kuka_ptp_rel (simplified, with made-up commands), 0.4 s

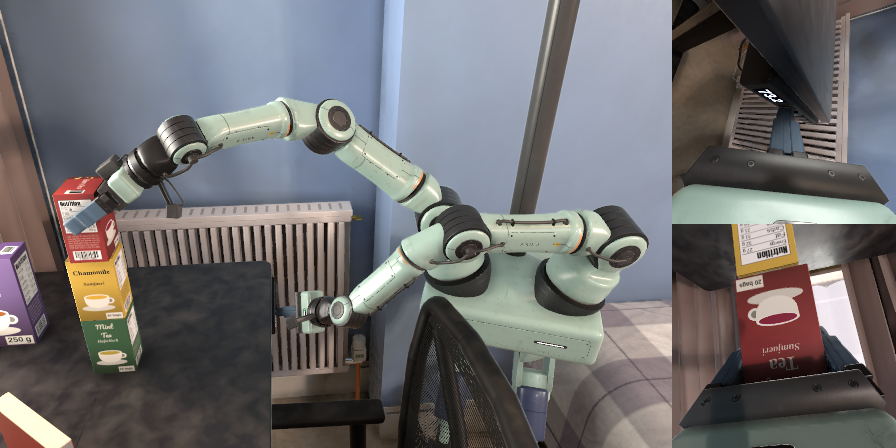R joints 75 25 55 57 106 -48 -130, 359 -748 1132, 32 -76 -57, 92 39 0, 83. L joints -65 93 0 65 106 33 101, 50 -517 755, -34 -84 -42, -50 -21 84, 0. Torso joints 303. Camera 1016 -91 1530, -85 -26 -45, -29 96 1

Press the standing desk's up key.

R: PTP_REL {A1 -1.04, A2 0.49, A3 0.70, A4 -3.08, A5 1.10, A6 -2.12, A7 -2.92}
R: GRIP(82.6)
L: PTP_REL {A1 -0.16, A2 -1.81, A3 0.38, A4 1.83, A5 0.16, A6 -0.39, A7 -0.23}
